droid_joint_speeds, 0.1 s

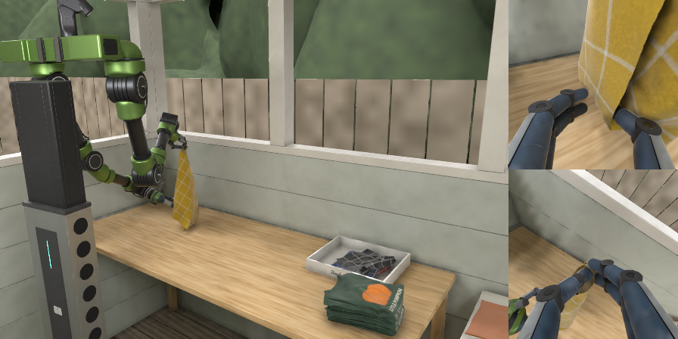R joints -20 10 118 21 -88 68, 618 -26 1244, 83 0 -56, 30 -85 44, 0, tips 0 -7 146, 12 1 147, -12 4 148. L joints -1 16 45 72 -72 -2, 609 39 914, 67 -52 -53, -62 -79 0, 15, tips 0 17 145, 12 -15 147, -12 -15 147. Torso joints 837. Base. Camera -1069 -1408 1659, 84 48 -25, 49 -87 -2

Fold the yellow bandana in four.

[0.00, 0.00, 0.00, 0.00, 0.00, 0.00, 1.00, 0.000, 0.000, 0.000, 0.000, 0.000, 0.000, 0.000, 0.000, 0.000, 0.00, 0.00, 0.00, 0.00, 0.00, 0.00, 0.96, 0.000, -0.013, 0.000, 0.000, 0.015, 0.000, 0.000, 0.015, 0.000, 0.000, 0.000, 0.000, 0.00]
